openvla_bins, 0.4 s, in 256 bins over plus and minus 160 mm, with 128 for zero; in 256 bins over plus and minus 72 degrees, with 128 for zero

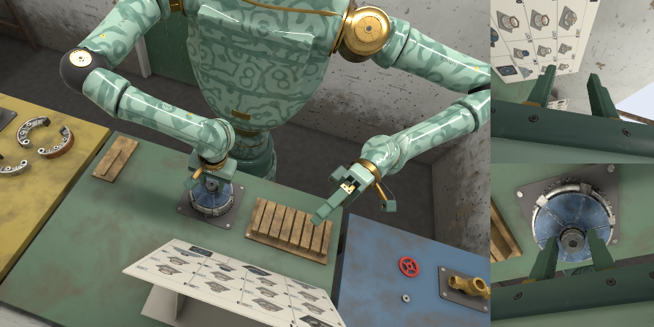R -90 57 805, -10 54 83, -94 -32 9, 40. L 152 107 602, -75 60 -27, -2 -43 -90, 44. Base. Camera 807, 10 -54 -84

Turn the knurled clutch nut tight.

128 128 128 137 79 52 92 128 128 128 128 128 128 101 128 128 128
